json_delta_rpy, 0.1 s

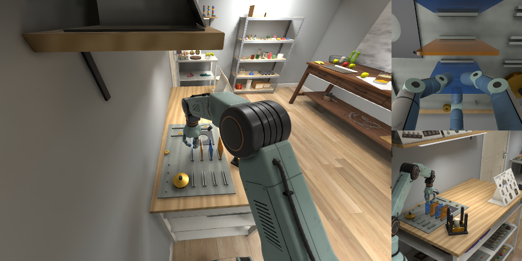R 556 181 113, 0 0 -100, -86 52 0, 14, tips 0 -14 147, 13 8 146, -13 8 146. Base. Head -5 41. Camera 57 204 657, 75 -6 -66, -8 -100 0

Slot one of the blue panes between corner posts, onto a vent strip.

{"arm": {"position": {"x": 0.2, "y": 0.0, "z": -8.0}, "grip": 0.04, "thumb": {"thumb_x": 0.0, "thumb_y": 1.3, "thumb_z": 0.0}, "index": {"index_x": -1.0, "index_y": -0.5, "index_z": -0.1}, "middle": {"middle_x": 0.9, "middle_y": -0.5, "middle_z": 0.0}}}
